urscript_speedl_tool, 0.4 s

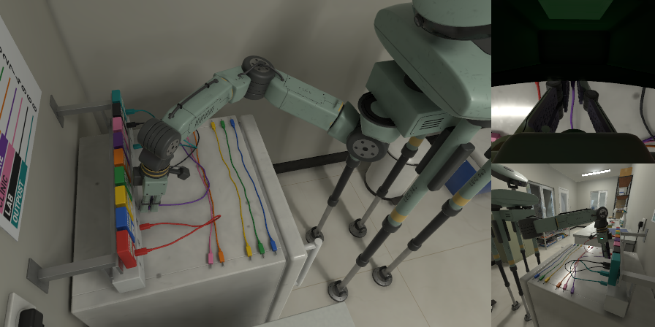R -218 773 469, -25 97 -7, -26 0 97, 11. Base. Camera 821, 4 78 62, 100 -5 0

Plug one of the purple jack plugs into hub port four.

speedl(in_tool([0.005, -0.001, 0.001, 0.00, 0.00, 0.00]), a=5)
rq_move(255)
set_base([0.000, 0.000, 0.000])
